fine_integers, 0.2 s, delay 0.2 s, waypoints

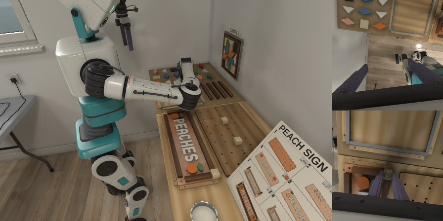R 471 -69 29, 0 0 -100, 96 -28 0, 27. L 288 341 321, 0 0 -100, 0 -100 0, 128. Base. Camera 30 -865 635, 30 77 -56, 91 -41 -8
47112,-6862,2926,25154,18799,3,2672,28767,34068,32108,31414,6,29,12800,0,0,0

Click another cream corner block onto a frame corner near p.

47112,-6862,2726,25098,18954,12,1471,29005,34008,32088,31415,6,-3,12800,0,6,5
